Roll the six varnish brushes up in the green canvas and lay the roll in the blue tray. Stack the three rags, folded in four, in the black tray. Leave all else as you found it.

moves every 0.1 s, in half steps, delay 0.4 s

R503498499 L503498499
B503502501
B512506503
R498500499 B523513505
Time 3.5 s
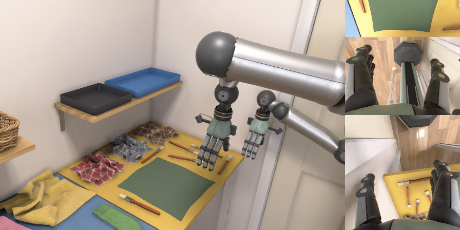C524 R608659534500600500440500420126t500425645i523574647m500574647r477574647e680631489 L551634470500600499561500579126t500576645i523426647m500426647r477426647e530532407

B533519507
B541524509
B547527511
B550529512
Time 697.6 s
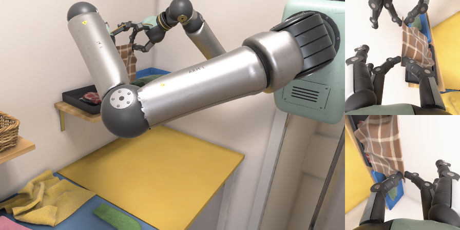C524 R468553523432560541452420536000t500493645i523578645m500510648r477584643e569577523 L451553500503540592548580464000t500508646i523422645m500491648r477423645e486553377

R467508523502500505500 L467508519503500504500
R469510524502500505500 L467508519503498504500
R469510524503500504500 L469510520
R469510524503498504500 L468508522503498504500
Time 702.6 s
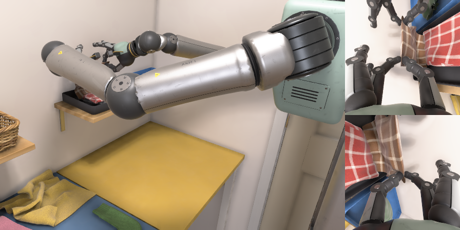C524 R443577537426549545460413530000t500493645i523578645m500510648r477584643e570562541 L425578513498534594540586470000t500508646i523422645m500490648r477423645e485555397

R521496486490502488500 L521496486490500490500
R523498487489502487500 L522496484490500488500
R523500487489500487500 L522498484490500485500
R523502487491500486500 L524500485490502485500
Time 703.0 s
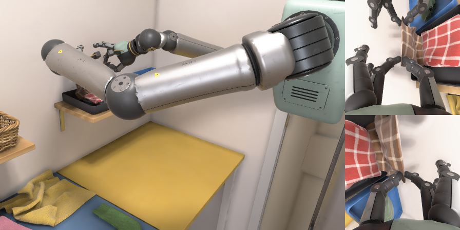C524 R445577535428555543456416533000t500493645i523578645m500510648r477584643e570565539 L428578512500537593544583467000t500508646i523422645m500490648r477423645e485555395

R522502489491500486500 L522500484490502488500
R523504487489500487500 L522502484490500488500
R522502489490500488500 L521502486490500488500
R519502490492500489500 L520502488490500488500
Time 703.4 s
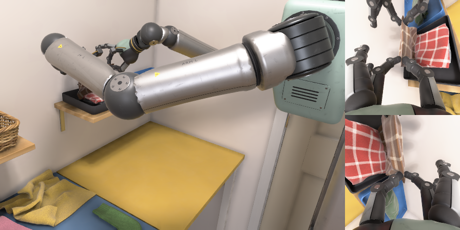C524 R448578532434564539449423539000t500493645i523578645m500510648r477584643e568569533 L431578509504543590551577462000t500508646i523422645m500490648r477423645e485554394

R515502492493502492500 L515500492493500492500
R513502498497502494500 L512500495496500495500
R507498499499500497500
hold
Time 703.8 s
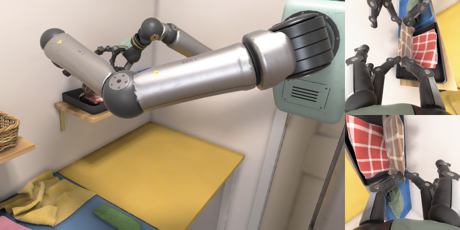C524 R453579529440573534442432544000t500493645i523578645m500510648r477584643e566573523 L435579506509549587559568456000t500508646i523422645m500490648r477423645e484553393

hold
hold
hold
hold
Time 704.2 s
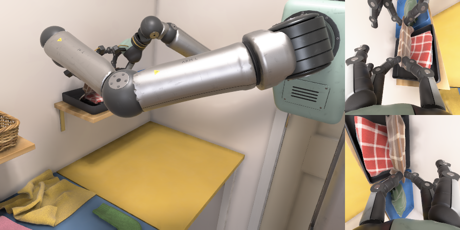C524 R454579528443575533440434546000t500493645i523578645m500510648r477584643e565573521 L436580505510550586560566455000t500508646i523422645m500490648r477423645e484552393

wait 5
R506500501498500499500 L505500498498500499500
R507502499 L508502498
R508508498497500496500 L511506497497500496500
R512512495495500493500 L512512495495500493500
R513516493493500492500 L513514493494500490500
R514516494493500492500 L513514493493500492500
R513516493493500492500 L513516493493502492500
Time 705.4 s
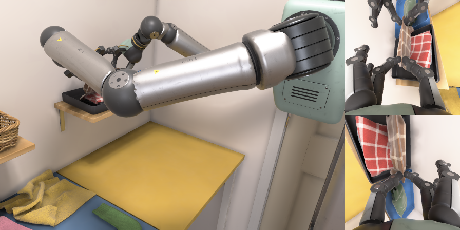C524 R454580528444576532439435546000t500493645i523578645m500510648r477584643e565574520 L437580505510551585561565454000t500508646i523422645m500490648r477423645e484552393

R512516495493500492500 L512516495493500492500
R510516498493500492500 L511514497495500493500
R508514498495500493500 L509514496495500493500
R505514498495502493500 L506514497495500493500
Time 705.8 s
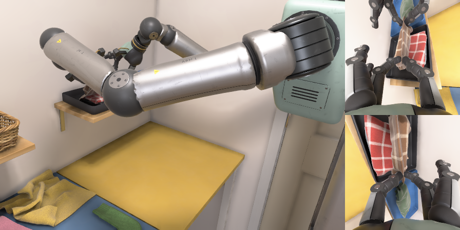C524 R456584526448581528435442549000t500493645i523578645m500510648r477584643e565575516 L439584503514554583565558451000t500508646i523422645m500490648r477423645e484552394

R505516498495500493500 L506516497492500494500
R507514499495500493500 L508516498494500494500
R507512499494500494500 L507512499496500495500
R505508498497500496500 L505508498496500495500
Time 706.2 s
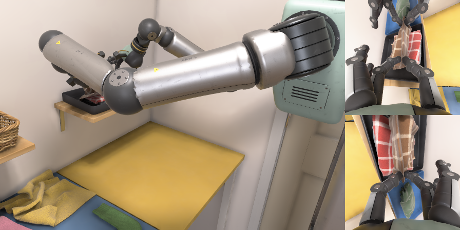C524 R457588526454585524432448552000t500493645i523578645m500510648r477584643e564575513 L440588502517557581568552449000t500508646i523422645m500491648r477423645e484551396

R506504501499500497500 L505502498497500496500
R505500503
R504498500
hold
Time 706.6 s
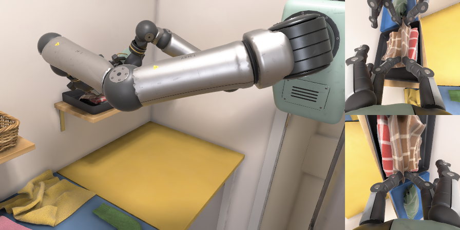C524 R458591525458588521430454554000t500493645i523578645m500510647r477584643e563575511 L441592502520559578571547447000t500508646i523422645m500491648r477423645e483550399

hold
hold
hold
hold
hold
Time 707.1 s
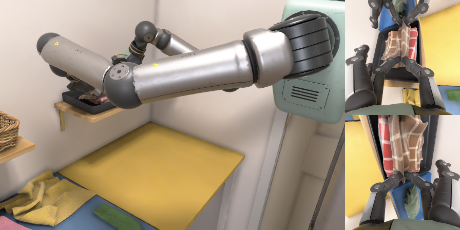C524 R458592525459589521429454554000t500493645i523578645m500510648r477584643e563575511 L441592502521559578571546446000t500508646i523422645m500491648r477423645e483550399

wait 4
R504494502 L504494500501500503500
R500490504501500503500 L501490503503500504500
R497482505505500507500 L498484504504500505500
R496478507507500508500 L496476507505500507500
R494474511506500510500 L494472508506500510500
R494470511508500511500 L494470508508500511500e496488495
R493470510510500512500 L494472508510500512500e497492494
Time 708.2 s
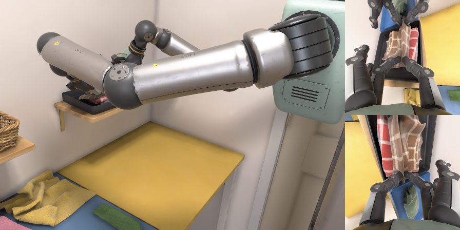C524 R457590526457587522430452553000t500493645i523578645m500510648r477584643e563574512 L440591502519558579570548447000t500508646i523422645m500490648r477423645e483550399

R492474511510500512500 L491472509510500512500
R489476512510500515500 L488474510510500515500
R488476514511500517500 L489476512512500515500
R488476514511500517500 L489478512512498515500
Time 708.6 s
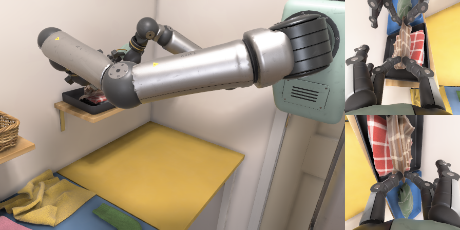C524 R455584528450582527434443550000t500493645i523578645m500510648r477584643e563573516 L438585504515555582566556450000t500508646i523422645m500490648r477423645e483549396

R488476514513500518500 L487478511513498518500
R488478514514500516500e508474549 L487478511513500518500
R488480514514500516500 L487482511514500516500
R484486517511500517500 L485486515512500515500
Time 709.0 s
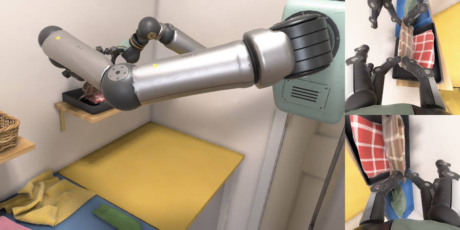C524 R451580530441573534441432545000t500493645i523578645m500510648r477584643e565572524 L434580507509549586559567455000t500508646i523422645m500490648r477423645e483550395

R486492518509500516500 L485492515510500515500
R490498515510500512500 L487496511510500512500
R494506511505500507500 L494506506505500507500
R499512506 L499512502
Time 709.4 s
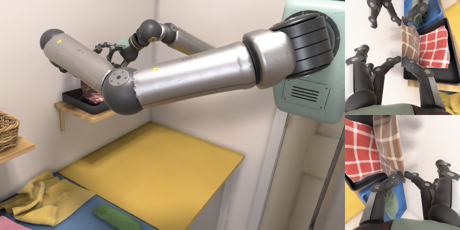C524 R447576533433562541451422538000t500493645i523578645m500510648r477584643e568567534 L430576510503542591550578462000t500508646i523422645m500490648r477423645e484552395

R504516500498500499500 L503516499498498499500
R507518499496500495500 L506518497496498495500
R511518497495500493500 L510518494495500493500
R514518494492500489500 L515516492494500490500
